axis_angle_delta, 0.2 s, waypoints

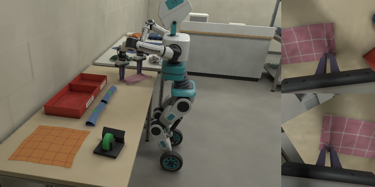R 347 -125 18, 0 0 -100, 54 84 0, 15. L 467 63 17, 0 0 -100, 54 84 0, 12. Base. Camera 43 1951 770, 12 -90 -42, -99 -16 5

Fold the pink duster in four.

right position: -0.4 -0.5 0.0; gripper: 3.4
left position: 0.3 0.4 0.0; rotation: 0.09 -0.83 0.55 0.4; gripper: 3.4
base: 0.1 0.0 0.0
